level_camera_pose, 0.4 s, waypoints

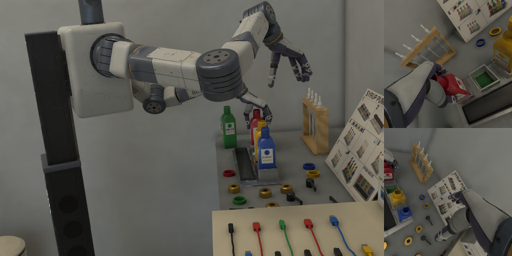R 266 235 1339, 0 100 0, 86 0 51, 96, tips 15 -12 123, 21 106 124, 4 106 125, -13 107 122, -28 104 102. L 221 466 1696, 0 100 0, -100 0 5, 50, tips 15 -12 124, 21 -77 125, 4 -77 125, -12 -77 122, -27 -73 109. Base. Camera 587, -2 26 97, 100 9 0
R567559585500600500586500551096t500500500i500500500m500500500r500500500l500500500 L555617674500600500400500505050t500500500i500500500m500500500r500500500l500500500 B500500500

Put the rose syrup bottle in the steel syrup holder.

L555617674499600500400499505073t500515499i500482500m500483500r500484500l500480499
